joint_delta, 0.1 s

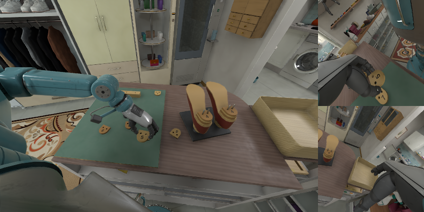R joints 144 75 -95 108 94 -95 34, 420 -379 403, 0 0 -100, 100 0 0, 96, tips 15 -12 123, 21 106 124, 4 106 125. L joints 103 77 -108 135 97 -46 -24, 331 205 111, 0 0 -100, -24 97 0, 44, tips 15 -17 124, 24 -75 125, 7 -75 125. Torso joints 333. Base. Head 27 45. Camera 132 37 512, 64 32 -70, 45 -89 0

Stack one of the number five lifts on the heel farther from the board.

R502499502498502498499500 L562385503450493506636485t500490498i500505499m500504499 T498 E499500
